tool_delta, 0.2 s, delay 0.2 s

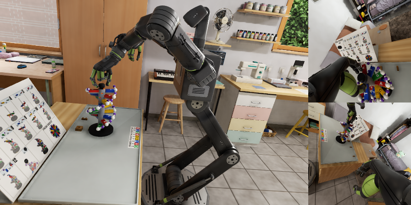R -109 239 1386, 0 100 0, -67 1 -74, 32, tips 15 23 124, 24 70 126, 6 70 125, -10 40 66, -21 39 60. L -215 286 881, 0 100 1, 79 0 61, 38, tips 15 -20 124, 24 -73 125, 6 -73 125, -10 -40 66, -21 -39 60. Base. Camera 547, 4 37 93, 99 -11 0

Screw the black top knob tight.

R500500500500500500501t500500500i500501500r500500500l500500500 L501499501500499412501t500500500m500500500l500500500 B500500500
